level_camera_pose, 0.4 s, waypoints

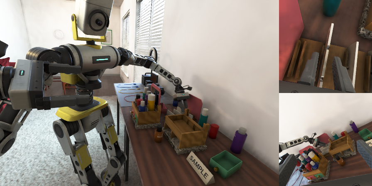R -146 94 326, 84 10 53, 45 39 -80, 110. L 341 406 854, 24 82 -52, -91 0 -41, 26. Base. Camera 473, 2 33 94, 100 -5 0
R463523332584510553545539420110 L585602464524582448409500459026 B500500500

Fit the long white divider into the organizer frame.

L585604463524582448409500459026
